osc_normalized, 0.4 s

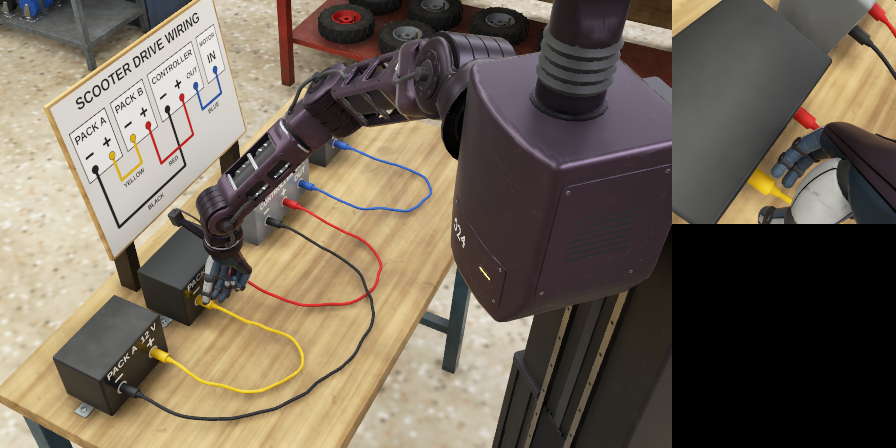R 367 -430 62, 46 34 -82, -59 -57 -57, 25, tips 13 21 105, 20 58 105, 5 58 105, -8 34 55, -18 33 50. Base. Camera 421 492 1072, -21 -70 -68, -96 29 0

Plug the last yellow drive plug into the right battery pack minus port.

[-0.199, 0.260, 0.435, -0.110, -0.062, -0.236, 0.37, 0.000, 0.000, 0.000, 0.000, 0.000, 0.000, 0.000, 0.000, 0.000, 0.000, 0.000, 0.000, 0.000, 0.000, 0.000, 0.000, 0.000, 0.000]
